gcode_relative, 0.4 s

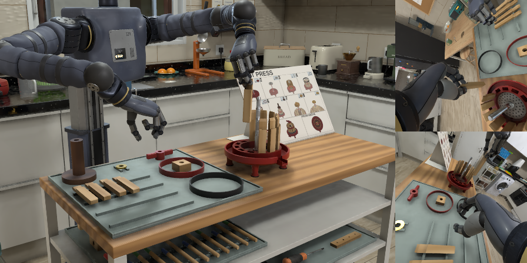R 517 -315 161, -9 21 -97, 54 83 13, 30, tips 15 24 124, 24 69 125, 7 69 126, -10 40 66, -21 39 60. L 683 -60 289, 31 13 -94, -20 98 7, 3, tips 15 -38 125, 22 -57 123, 4 -56 121, -10 -40 66, -21 -39 59. Base. Camera 1328 -1183 499, -57 78 -27, 81 59 0

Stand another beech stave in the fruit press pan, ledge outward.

T1 G91 G1 X-28.0 Y-46.1 Z-47.3 A-14.2 B-10.8 C13.4 S30.4
T2 G91 G1 X-1.2 Y7.2 Z-56.7 A0.0 B0.0 C0.0 S0.0
